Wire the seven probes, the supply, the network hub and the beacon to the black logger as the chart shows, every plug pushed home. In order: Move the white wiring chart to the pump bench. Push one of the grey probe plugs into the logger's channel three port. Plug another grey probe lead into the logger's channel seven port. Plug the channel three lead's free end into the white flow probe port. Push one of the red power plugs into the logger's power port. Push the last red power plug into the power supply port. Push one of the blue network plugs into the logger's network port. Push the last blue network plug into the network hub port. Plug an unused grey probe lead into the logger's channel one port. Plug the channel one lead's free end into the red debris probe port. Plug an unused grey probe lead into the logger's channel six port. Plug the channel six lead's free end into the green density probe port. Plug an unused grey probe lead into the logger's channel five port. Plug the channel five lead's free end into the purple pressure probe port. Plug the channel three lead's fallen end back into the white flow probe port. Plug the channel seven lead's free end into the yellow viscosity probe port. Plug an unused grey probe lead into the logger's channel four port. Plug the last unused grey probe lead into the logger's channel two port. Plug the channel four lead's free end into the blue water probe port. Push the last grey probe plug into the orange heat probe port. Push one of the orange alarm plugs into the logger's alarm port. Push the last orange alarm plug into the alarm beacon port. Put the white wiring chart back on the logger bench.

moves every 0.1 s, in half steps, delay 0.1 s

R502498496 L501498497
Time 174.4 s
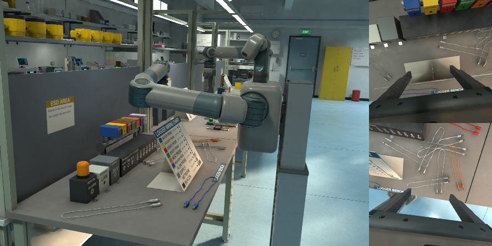C511 R537563756500600500525500597128e621497769 L471584654500600500525500597128e459537572

R501494497 L502494496
R501484497e496486500 L502484496e499488503
R502468499e496470500 L503470498e499472503
R503452498e496456500 L502454499e499458503
R502440496e497448499 L502442496e501448502
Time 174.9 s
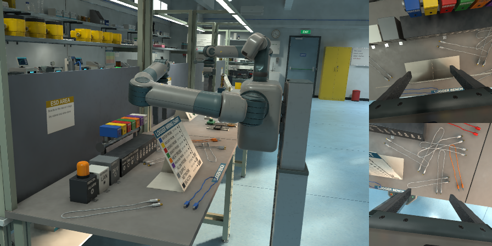C511 R537560756500600500525500597128e621495769 L471581654500600500525500597128e459535572

R502440496e496446498 L501440497e501448502
R502446496e496450500 L501446497e501452502
R502448496e496450500 L501448497e499452503
R501450497e497450502 L501450497e499452503
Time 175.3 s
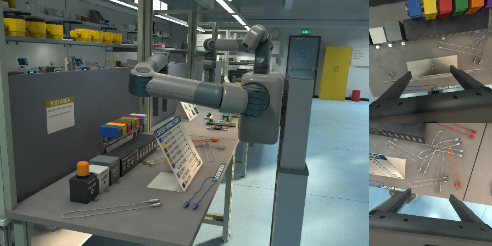C511 R537550756500600500525500597128e621486769 L471571654500600500525500597128e459525572

R502448499e496450500 L501448497e499452503
R503450498e496452500 L502450496e499454503
R502452496e497454502 L502452496e499456503
R502452496e495452503 L502452496e499454503
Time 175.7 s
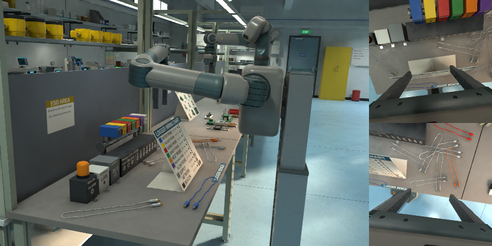C511 R537541756500600500525500597128e621477769 L471562654500600500525500597128e459517572

R502448496e495450503 L501450497e499452503
R502448496e496448500 L502450499e499450503
R502456496e495452503 L503456498e498456501
R502468496e495462503 L502468496e498468501
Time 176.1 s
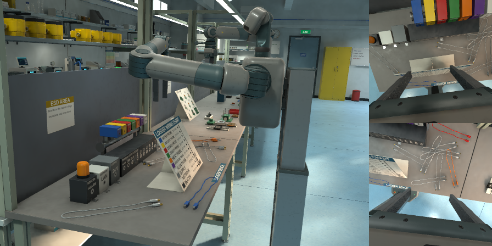C511 R537532756500600500525500597128e621468769 L471553654500600500525500597128e459508572

Le499484503
R501494497
hold
hold
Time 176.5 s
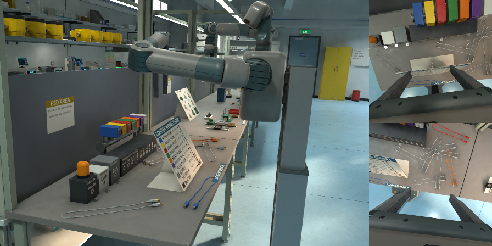C511 R537529756500600500525500597128e621463769 L471550653500600500525500597128e459503572

hold
hold
hold
R501498495498502501500
R499500491497506502500
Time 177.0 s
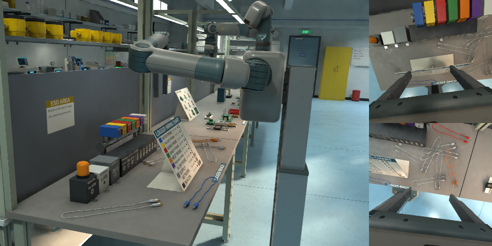C511 R537529756500600500525500597128e621463769 L471550653500600500525500597128e459503572

R495502484493510504500
R494504478489514504500e503508505
R492504472484516508500e505512504
R489504467479520508500e506514506
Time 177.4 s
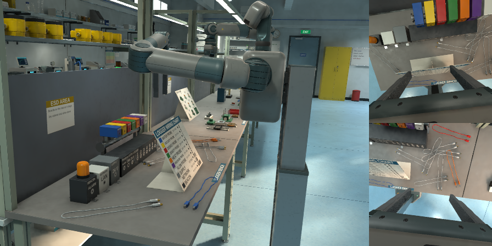C511 R536529754498600496530504595128e621464770 L471550653500600500525500597128e459503572

R486502462477526509500e507518508
R483502456473530509500e508520509
R477500451468534510500e509524511
R475496447463538508500e509528511
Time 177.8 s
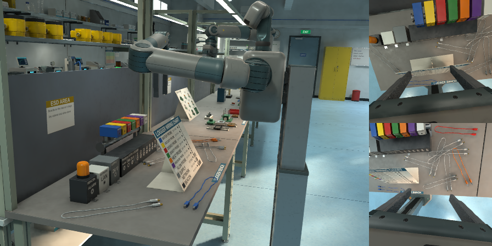C511 R533531748491598483543519588128e624467771 L471550653500600500525500597128e459503572

R471492443460542508500e510532513
R467486441455544506500e510534513
R462478441449548505500
R458472441444550501500
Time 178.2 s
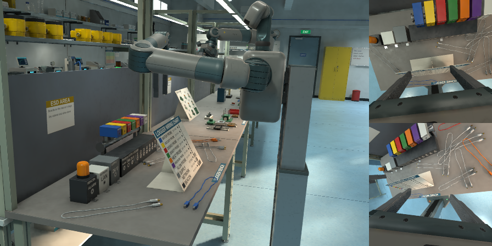C511 R528530738480591463562541567128e626472773 L471550653500600500525500597128e459503572

R454462443441554498500
R451456445434554495500
R447446450429556491500e506552517
R444440457425556487500e502556520
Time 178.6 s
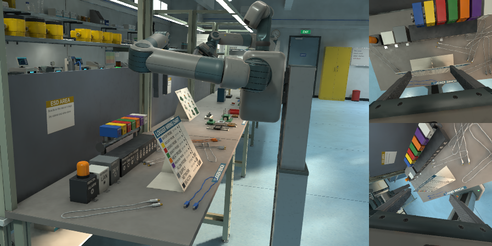C511 R519524728464573442578557525128e628479775 L471550654500600500525500597128e459503572

R441434468419556481500e498556520
R440430478414554477500e495558519
R437428489408554471500e492558519
R436428501403552467500e490562518
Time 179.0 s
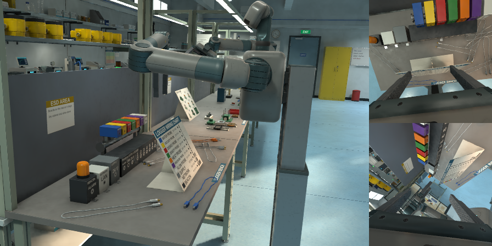C511 R508513722447545428583546468128e629488778 L471550653500600500525500597128e459503572

R432430515398548463500e487556517
R430436528395544461500e483558517
R429444538392540455500e478560518
R427456546388538453500e473558516
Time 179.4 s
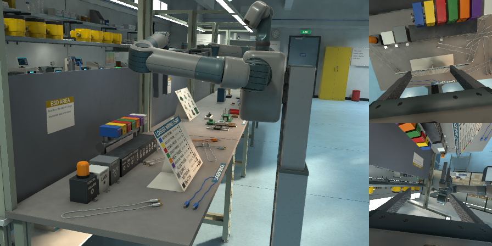C511 R496501725431514429571494430128e627498780 L471550653500600500525500597128e459503572

R427472553385534448500e470556516
R426490556384530446500e464550514
R427508558382526443500e463548515
R426528556381524441500e457546514
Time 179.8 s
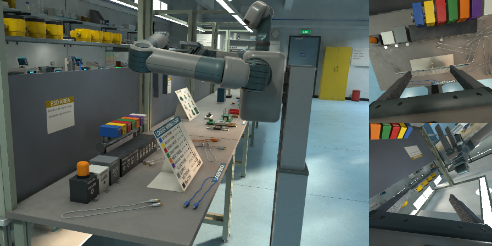C511 R482495735417492444543427447128e622507783 L471550653500600500525500597128e459503572

R428546550380524439500
R429566540381522438500
R435582527385520436500
R442598516385520433500e444530508 Le501502502
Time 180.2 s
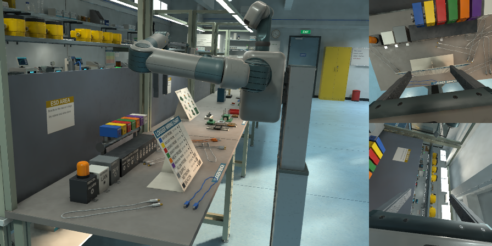C511 R469503744407491464505401513128e615515785 L471550653500600500525500597128e459503572

R450610502389522431500e442524509
R461618489393524431500e441516507 Le500502504
R474628476398526428500e441512507
R486630473404528425500e442510504
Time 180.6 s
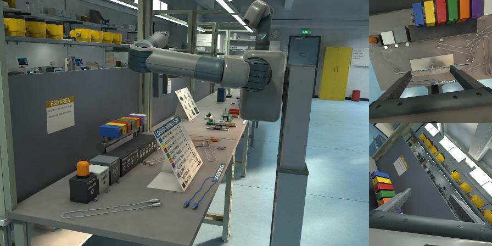C511 R459522746403511477475439575128e605519787 L471550654500600500525500597128e459503572

R500626477409534422500e444504503
R514618489419542423500e448496503
R526598508431548425500e452490501
R531574524446550430500e453482500 Le500502504
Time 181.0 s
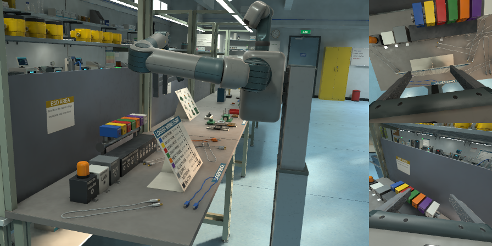C511 R457546743412543481480504598128e596520787 L471550653500600500525500597128e459503572

R533550536459548436500e453478500
R534532538468546442500e454472497 Le500502504
R539518537474544445500e453470496
R542506531479544450500e453470496
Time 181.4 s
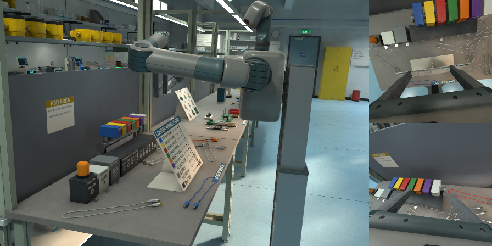C511 R463557749431571488518534592128e589516787 L471550653500600500525500597128e459503572

R548496525483542452500e457468495
R552490520486540453500e459464494
R557484517488538456500e460458491
R558480512490536457500e463462492
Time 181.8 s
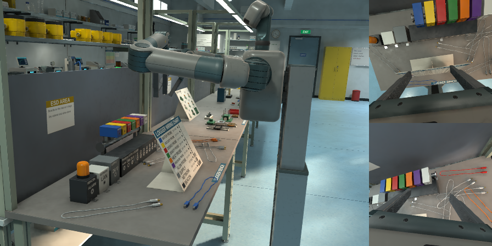C511 R471558755453588493552534578128e583510786 L471550653500600500525500597128e459503572

R561476505493536457500e464460491
R564478499495536456500e461460489
R565482496498534457500e462460488
R563484492501532460500e462464488
